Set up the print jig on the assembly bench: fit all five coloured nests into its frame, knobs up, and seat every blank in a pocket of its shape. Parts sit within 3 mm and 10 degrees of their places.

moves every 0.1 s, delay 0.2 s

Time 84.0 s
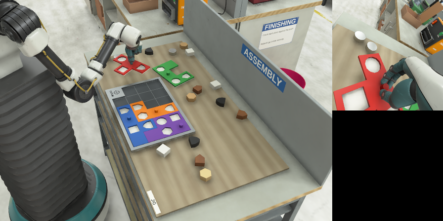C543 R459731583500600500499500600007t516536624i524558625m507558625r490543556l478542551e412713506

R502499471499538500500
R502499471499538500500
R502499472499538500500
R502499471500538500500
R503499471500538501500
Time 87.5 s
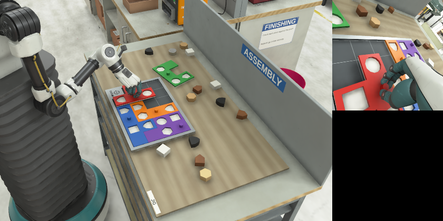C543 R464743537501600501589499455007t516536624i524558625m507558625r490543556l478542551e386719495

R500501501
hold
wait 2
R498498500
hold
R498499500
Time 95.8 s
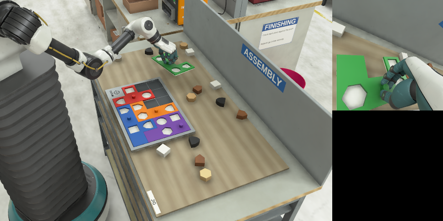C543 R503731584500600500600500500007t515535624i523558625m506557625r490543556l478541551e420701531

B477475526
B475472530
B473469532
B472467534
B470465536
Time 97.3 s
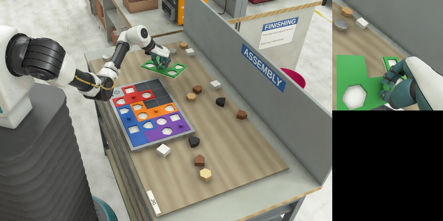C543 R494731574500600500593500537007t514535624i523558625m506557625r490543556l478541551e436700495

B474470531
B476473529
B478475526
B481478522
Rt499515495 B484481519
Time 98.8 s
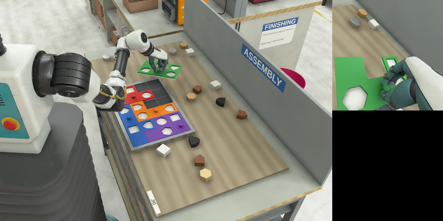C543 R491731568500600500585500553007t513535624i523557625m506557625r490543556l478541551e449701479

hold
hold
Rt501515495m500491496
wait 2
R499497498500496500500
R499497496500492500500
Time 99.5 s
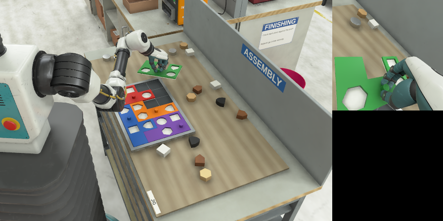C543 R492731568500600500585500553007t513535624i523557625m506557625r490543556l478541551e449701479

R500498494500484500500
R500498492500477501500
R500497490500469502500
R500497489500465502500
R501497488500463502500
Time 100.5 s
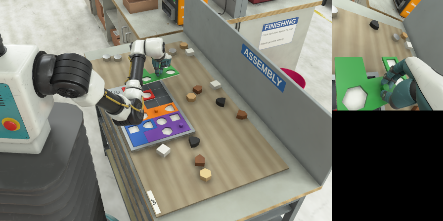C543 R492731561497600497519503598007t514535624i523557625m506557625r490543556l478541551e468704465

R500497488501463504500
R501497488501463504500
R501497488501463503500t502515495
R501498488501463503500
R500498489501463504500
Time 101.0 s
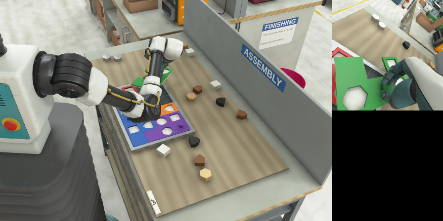C543 R493731556494600496456501590007t513535624i523557625m506557625r490543556l478541551e482696463

R500500489502464504500
R500505491502468504500
R499512492501474503500
R498516494501483502500
R499518495501490501500
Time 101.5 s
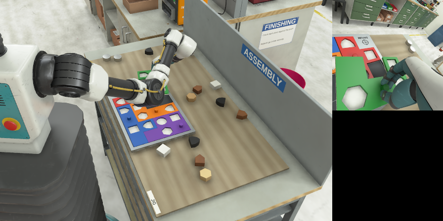C543 R493732551492599494412495548007t514535624i523557625m506557625r490543556l478541551e483687475

R499516497
R499509498500499499500
R499503498
hold
hold
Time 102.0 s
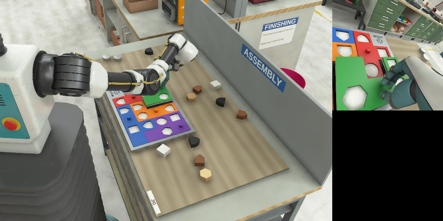C543 R493741549491599494406493532007t514535624i523557625m506557625r490543556l478541551e480683482

R498497499
hold
hold
hold
R498496498
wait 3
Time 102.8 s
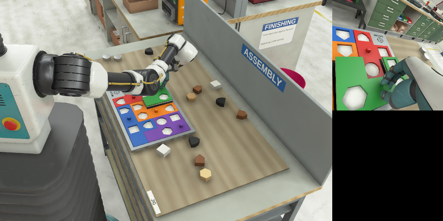C543 R493741549491599494406494533007t514535624i523557625m506557625r490543556l478541551e480683482

R499499498
R499499498500499501500
R499499498500498501500
R499499498
R498500498
R498500498
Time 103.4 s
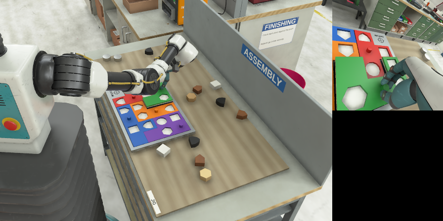C543 R493742549491599493405493531007t514535624i523557625m506557625r490543556l478541551e480682482

R498502498
R499504498
R499505498
R499503498
hold
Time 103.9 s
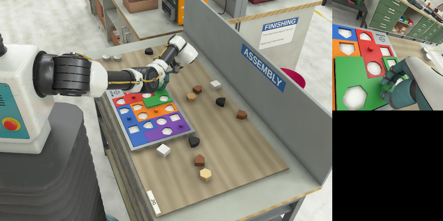C543 R493744549491599493405493531007t514535624i523558625m506557625r490543556l478541551e479682483

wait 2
R498498498t501507498i499496499m500495498
Rt501500500i500499500m500499500
Rt500498500i500502500m500502500
Rt500496500i500504500m500504500
Rt500496500i500504500m500505500
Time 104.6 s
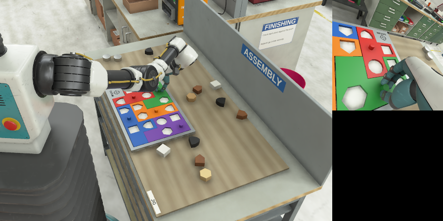C543 R493745549491599493405493531009t514534624i523558625m506558626r490543556l478541551e479681484

Ri500503500
Rt500499500m500503500r500499502l500499502
hold
R499495498
R499491499
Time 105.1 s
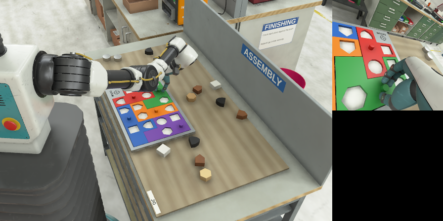C543 R493745549491599493405493531018t514530624i523563625m506563626r490543556l478541552e479681484

R500485498500501500500i500501500r500500502l500500502
R502479498500503500500r500499504
R508477496499509499500t500488500i500512500m500512500
R514482494499517498500t501485500i500515500m500515500r500500503l500500502
R522489492499525498500r500500503
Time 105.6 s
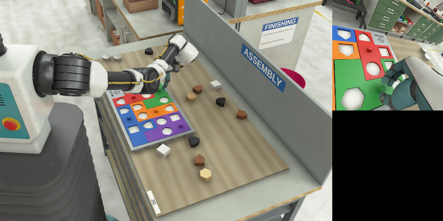C543 R494741549491599493406493532019t514530624i523563625m506564626r490542560l478540554e480682482

R527494491499531498500
R532497491499535498500t500498500r500500502l500500502
R532498491500537497500r500500502
R533498491500538496500
R532498490500538496500r500499501l501499502
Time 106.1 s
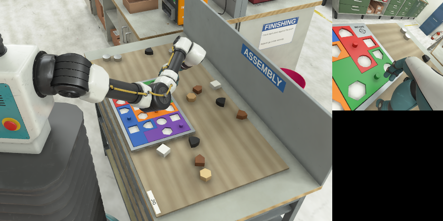C543 R506736546492600495428497569049t515515624i523578625m506579626r490541564l478540557e491688464

R532499491500537496500r500499501
R531502491501535496500
R527506493501531496500
R522512494501526496500
R514513496500518497500
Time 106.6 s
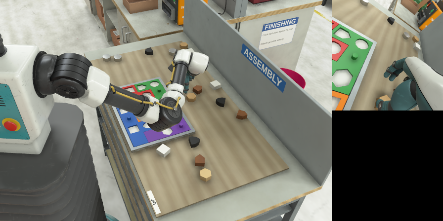C543 R523736542496600499483500599049t515515624i523578625m506579626r490540566l479539559e499689446

R507511497500509498500
R502506499500504499500
hold
hold
hold
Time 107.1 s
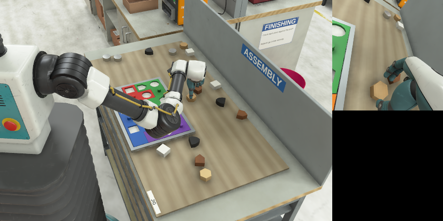C543 R530742540500600500510500599049t515515624i523578625m506579626r490540566l479539560e497692442

hold
hold
R499499500
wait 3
R499500500
R499503500
R499508500
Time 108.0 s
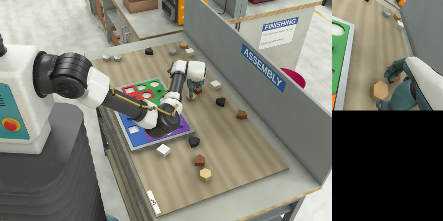C543 R530743540500600500511500599049t515515624i523578625m506579626r490540566l479539560e497692442

R499511499t500505500i500495500m500494500
R499509499
R499505499t500505500i500495500m501494500
R499502500t500504500i500495500m501494500
Rt500504500i500495500m500494500
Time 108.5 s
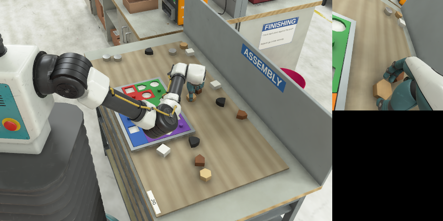C543 R530747540500600500511500599042t515518624i523575625m506575626r490540566l479539560e495694444

Rt500499500i501500500m500499499
Rt500506499i500499499m500498498r500500499l500500499
Rt501511498i499497499m500496498r500500497l500500497
Rt501515497i499494499m500493498l501500497
Rr500500497
Ri500493499m499492498r500500497l501501498
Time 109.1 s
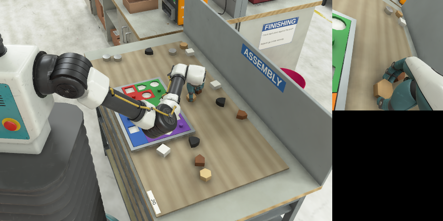C543 R530748540500600500511500599036t515520624i524572625m507571625r490540565l478539558e494694444

Rr500500497l501500498
Rr500500497l500500498
Rm500493498r500500497l500500498
R499496499
R499492499i499494499r500501497l500501498
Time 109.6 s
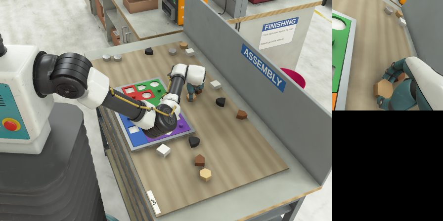C543 R530748540500600500511500599035t515521624i524571625m506571625r490540560l479540554e494694444

R498483499
R496474499
R489470498r499501499l500501499
R477473496500501500500
R462481493
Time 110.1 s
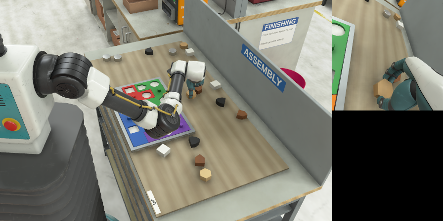C543 R529741540500600500511500599035t515521624i524571625m506571625r491541557l479541552e496692442

R447490490r500502499
R441497490500501501500
R446503491
R460508493500501500500
R475514496
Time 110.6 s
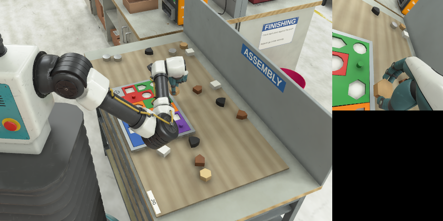C543 R508735536500600500512500599035t515521624i524571625m506571625r490543556l478541551e495695434

R488515498
R495512500
R499507500
hold
hold
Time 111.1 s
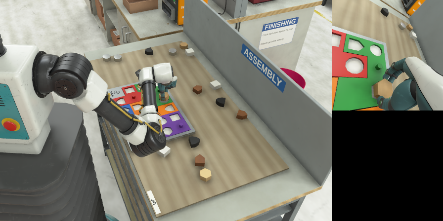C543 R499742535500600500513500599035t515521624i524571625m506571625r490543556l478541551e486703432

hold
R499499500
R499500500
R499501500
R499502500500499500500
R499503500
R499504500
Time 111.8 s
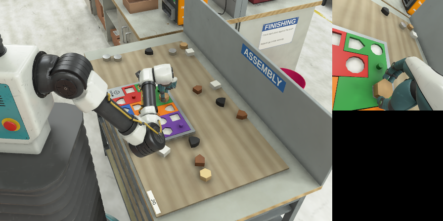C543 R499743535500600500513500599035t515521624i524571625m506571625r490543556l478541551e485704432

R499504500
R499502500
R499500500
hold
R499499500
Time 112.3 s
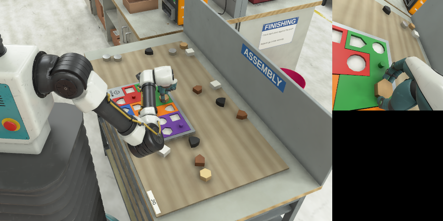C543 R499745535500600500512500599035t515521624i524571625m506571625r490543556l478541551e484704432

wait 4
R499500501
hold
hold
hold
Rt500507499i500497499m500497499
Rt500501500i500500501m500499500
Rt500498500i500502500m500502500
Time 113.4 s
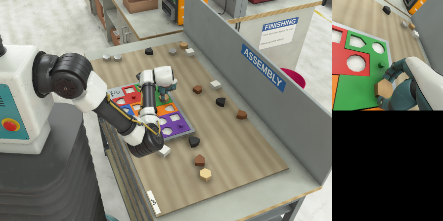C543 R499745535500600500512500599037t515520624i524572625m506571625r490543556l478541551e484704432

Rt500496500i500504500m500504500
hold
Rt500498500i500503500m500503500
Rt500501500m500502500r500499502l500499504
Rt500501500r500498506l500499503
R499496500r500499504l501498506
R499493500r500499506l501499504
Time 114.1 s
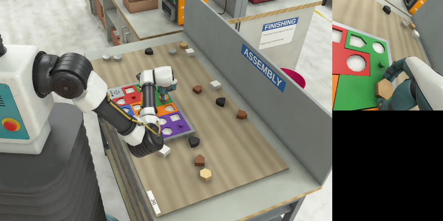C543 R499745535500600500512500599044t515517624i524576625m507576625r490543556l478541552e484705432

R501487500500501500500r500499505l500500503
R503481499r500498503l500500502
R511478499500505500500t500497500i500503500m500503500r500500502
R522482499500509500500r500500501
R536488499500515500500i500503500l500500501
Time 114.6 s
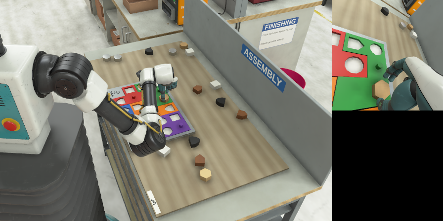C543 R500741535500600500513500599044t515517624i524576625m507576625r490540565l478540558e486703432

R549493499500520500500
R559496499500524500500
R563498499500525500500
R565499498500526499500
R564499498500526499500
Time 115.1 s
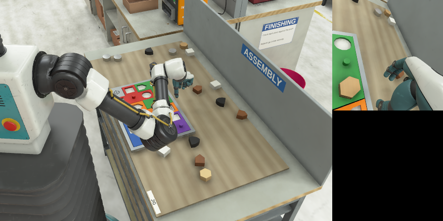C543 R519736535499600500539500592050t515515624i524579625m507579625r490540566l478539559e495695433

R563500498500526499500
R560502498500525499500
R551507498500521499500
R538512499499516499500
R523513499499510499500
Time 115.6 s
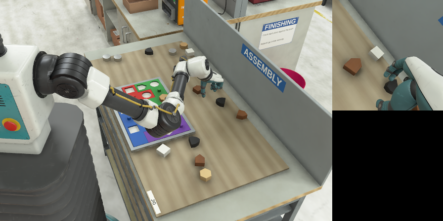C543 R552737534499600501575500566050t515515624i524580625m507579625r490540566l478539560e497691444

R510510500500505499500
R502506499
hold
hold
hold
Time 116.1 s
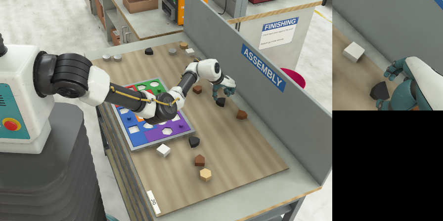C543 R563743534500600500585500553050t515515624i524580625m507579625r490540566l478539560e494690455

hold
hold
hold
R498497499
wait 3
R499500499
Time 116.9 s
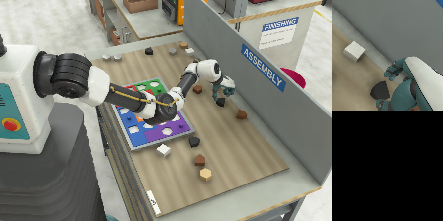C543 R563743533500600500585500553050t515515624i524580625m507579625r490540566l478539560e494690454

R499502499
R499506499
R498509499t500506500i500495500m500495500
R498509499
R498506499i500495500m500495500
Rt500504500i500495500m500495500
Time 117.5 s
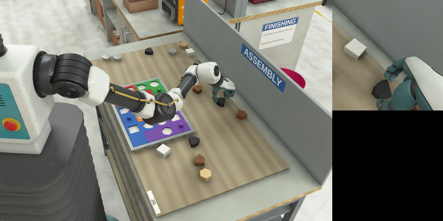C543 R563746533500600500585500553045t515517624i524577625m507577625r490540566l478539560e493691455

Rt500499500i500495500m500495500
Rt500499500i500499500m500499500
Rt500506499i500498499m500498499r500500499l501500499
Rt501513498i499497499m500497499r500500497l501500497
Rt501515497i499495499m500495498
Rt501513498r500500497l501500497
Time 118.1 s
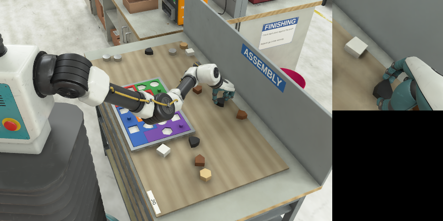C543 R563747533500600500585500553039t515519624i524572625m506572625r490540566l478539559e493691456

Rt501513498i499493499m500493498r500500497l501500498
Rl500500498
Rr500500497l500500498
hold
R499496499r500501497l500501498
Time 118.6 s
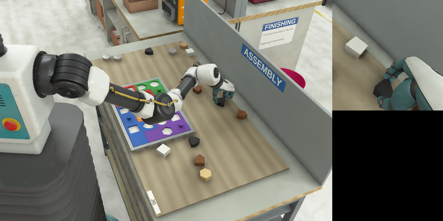C543 R563747533500600500585500553036t515521624i524572625m506572625r490540561l479540555e493691456

R499491499
R498483499500499500500
R496474499r499501499l500501498
R489471497500497500500
R478473494500493500500
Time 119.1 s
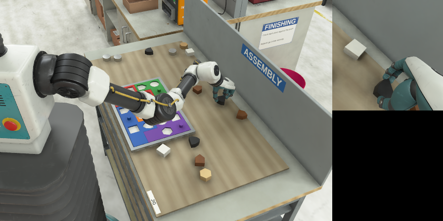C543 R563744533500600500584500554036t515521624i524572625m506572625r490541558l479541552e494691455

R462482491500488500500r500501499
R447490488500483500500
R436496485500480501500
R430498484500478501500
R429498485500477501500
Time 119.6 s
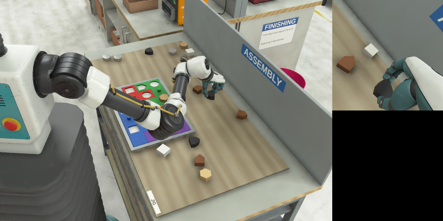C543 R547735530501600500573499568036t515521624i524572625m506572625r490542556l478541551e499690439

R429499486500477501500
R434501487499479501500
R444504488499482501500
R458508492500486501500
R474513495500491501500
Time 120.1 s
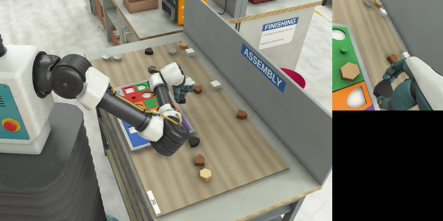C543 R514735522501600500544500590036t515521624i524572625m506572625r490542556l478541551e503685420

R487515498
R495513500
R498507501500499500500
hold
hold
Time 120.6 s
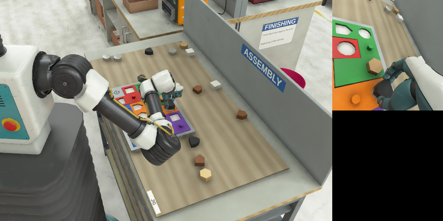C543 R505741520500600500534500594036t515521624i524572625m506572625r490542556l478541551e496693417

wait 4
R499499501
hold
R499499501
hold
hold
R499499501500501500500
